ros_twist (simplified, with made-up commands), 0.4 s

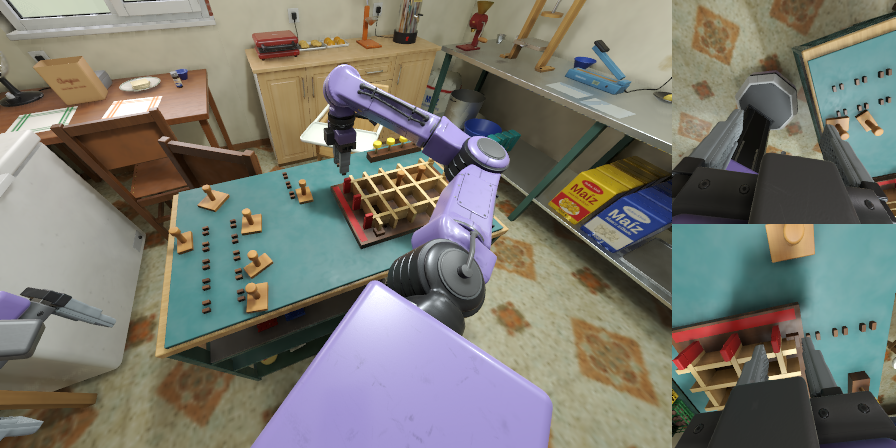R 428 -515 143, -1 -1 -100, 84 -55 0, 42. L 370 110 250, 0 0 -100, 48 -88 0, 94. Base. Head -52 52. Camera 96 -60 560, 38 -49 -78, -79 -61 0

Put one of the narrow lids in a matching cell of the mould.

right_twist: {linear: {x: 0.159, y: 0.137, z: -0.033}, angular: {x: 0.01, y: 0.00, z: -0.01}}
right_gripper: {position: 0.042}
left_twist: {linear: {x: 0.000, y: 0.000, z: 0.000}, angular: {x: 0.00, y: 0.00, z: 0.00}}
left_gripper: {position: 0.094}
cmd_vel: {linear: {x: 0.000, y: 0.000}, angular: {z: 0.000}}
head: {pan: 0.00, tilt: 0.00}
